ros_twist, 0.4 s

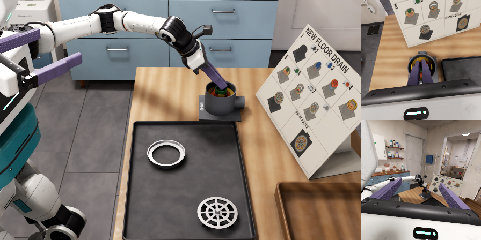R 317 -38 443, 44 90 -7, 89 -44 -7, 128. L 638 404 102, 60 18 -78, 29 -96 0, 8. Camera 770 -817 939, -17 76 -63, 98 22 1

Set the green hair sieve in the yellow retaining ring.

right_twist: {linear: {x: 0.000, y: 0.000, z: 0.000}, angular: {x: 0.00, y: 0.00, z: 0.00}}
right_gripper: {position: 0.128}
left_twist: {linear: {x: 0.000, y: 0.001, z: -0.032}, angular: {x: 0.00, y: 0.00, z: 0.00}}
left_gripper: {position: 0.000}
